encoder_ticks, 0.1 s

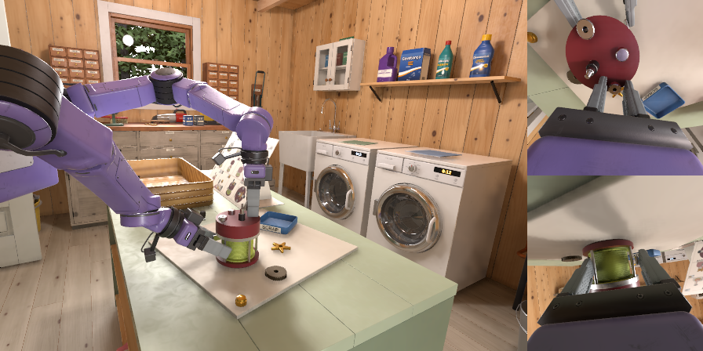R joints 100 -14 49 89 10 53 -76, 492 203 51, 66 49 -56, -60 80 0, 80. L joints 112 41 54 85 85 86 -159, 572 252 132, 0 0 -100, -18 98 0, 31. Torso joints 685. Base. Camera 651 -466 394, -7 97 -23, 100 8 4
3182,1889,2611,3062,2157,2647,1180,80,3327,2509,2667,3011,3012,3023,239,31,685,0,0,2048

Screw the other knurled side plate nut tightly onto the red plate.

3182,1888,2611,3060,2158,2647,1179,70,3327,2508,2673,3008,3009,3032,502,31,685,0,0,2048
